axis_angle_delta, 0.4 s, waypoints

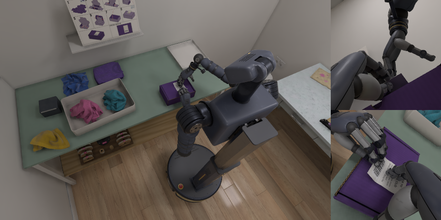R 532 -71 904, -7 -15 -99, -1 99 -15, 96, tips 15 -12 123, 21 104 125, 5 105 125, -13 107 121, -28 104 102. L 480 -15 901, 95 -15 -28, -28 5 -96, 0, tips 15 -44 124, 21 -55 125, 4 -55 124, -12 -52 121, -28 -54 109. Base. Camera -228 527 2001, 46 -26 -85, -41 -91 6

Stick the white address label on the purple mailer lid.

right position: -0.8 -0.2 -0.6; rotation: -0.95 0.31 -0.02 1.3; gripper: 9.6; thumb: 0.0 -0.1 0.0; index: 0.0 0.1 0.0; middle: -0.2 0.4 0.1; little: 0.0 0.0 0.0
left position: 0.0 0.0 0.3; rotation: -0.33 -0.91 -0.25 0.1; thumb: 0.0 0.2 0.0; index: 0.0 -0.2 0.0; middle: 0.0 -0.2 0.0; ring: 0.0 -0.2 0.0; little: 0.0 -0.2 0.0
